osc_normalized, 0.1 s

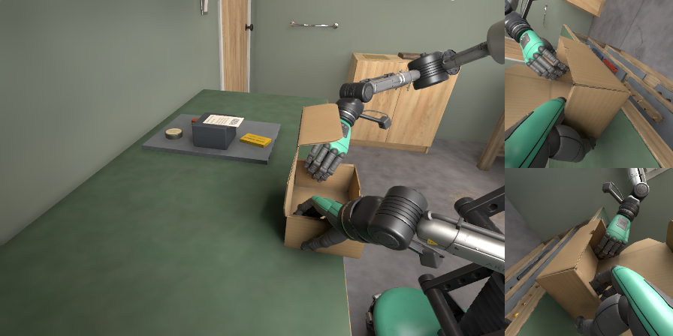R 512 -98 51, 42 2 -91, 8 99 6, 32, tips 16 23 124, 21 69 125, 4 71 125, -13 70 122, -27 73 110. L 550 125 21, 54 -4 -84, 6 100 -1, 5, tips 13 -44 123, 20 -63 125, 4 -64 124, -13 -64 121, -28 -64 109. Base. Camera 620 532 425, 9 -85 -51, -99 -11 2

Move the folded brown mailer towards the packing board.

[0.003, -0.001, 0.003, 0.000, 0.000, 0.000, 0.48, 0.000, 0.000, 0.000, 0.000, 0.000, 0.000, 0.000, -0.006, 0.000, 0.000, -0.007, 0.000, 0.000, 0.000, 0.000, 0.000, 0.000, 0.000, 0.000, 0.000, 0.000, 1.00, 0.000, 0.000, 0.000, 0.000, 0.000, 0.000, 0.000, 0.000, 0.000, 0.000, 0.000, 0.000, 0.000, 0.000, 0.000, 0.000, 0.000, 0.000]
